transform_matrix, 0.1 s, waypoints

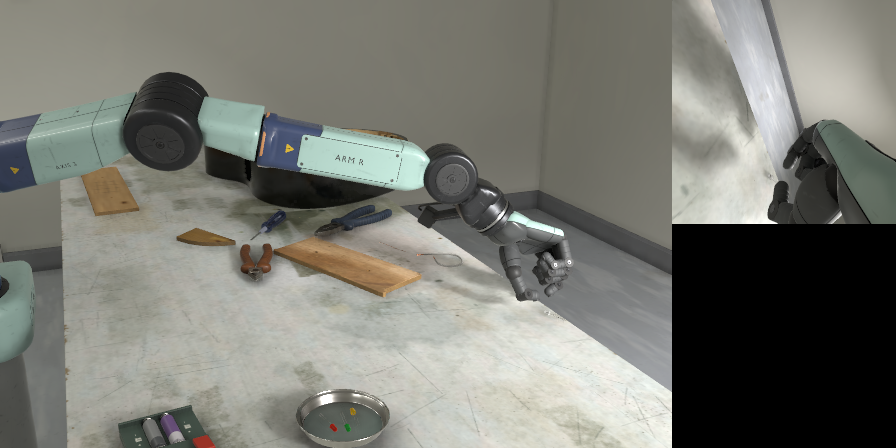R 376 812 21, 50 13 -85, -27 96 -1, 6, tips 17 31 106, 18 62 108, 6 44 74, -10 40 66, -21 39 59. Camera 1204 205 473, -89 31 -32, 33 94 -1
matrix: -0.822 -0.268 0.503 0.376 -0.233 0.963 0.132 0.812 -0.520 -0.009 -0.854 0.021; gripper: 0.006; thumb: 0.017 0.031 0.106; index: 0.018 0.062 0.108; middle: 0.006 0.044 0.074; ring: -0.010 0.040 0.066; little: -0.021 0.039 0.059

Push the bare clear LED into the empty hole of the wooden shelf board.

matrix: -0.769 -0.439 0.465 0.382 -0.376 0.899 0.226 0.819 -0.517 -0.001 -0.856 0.010; gripper: 0.007; thumb: 0.018 0.031 0.107; middle: 0.006 0.043 0.074; ring: -0.010 0.040 0.065
